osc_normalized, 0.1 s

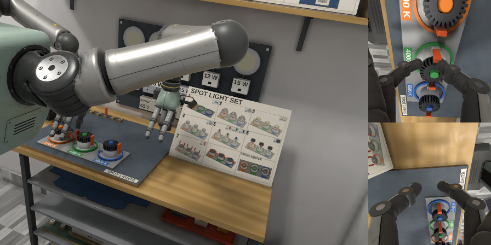R 448 -328 184, 0 -1 -100, -100 -1 0, 23, tips 0 -21 145, 23 103 129, 0 19 146, -23 102 129. L 409 30 103, 1 -2 -100, 100 2 1, 20, tips 0 20 144, 23 -91 139, 0 -18 146, -23 -96 135. Base. Camera -389 -651 626, 87 27 -41, 35 -93 13

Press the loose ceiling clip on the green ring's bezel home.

[0.000, 0.000, 0.000, 0.000, 0.000, 0.000, 0.63, 0.000, 0.000, 0.000, 0.000, 0.000, 0.000, 0.000, 0.000, 0.000, 0.000, 0.000, 0.000, -0.004, -0.002, -0.017, 0.000, 0.000, 0.000, 0.67, 0.000, 0.001, 0.007, 0.000, 0.000, 0.000, 0.000, 0.000, 0.000, 0.000, -0.006, -0.007, 0.000, 0.000, 0.000]
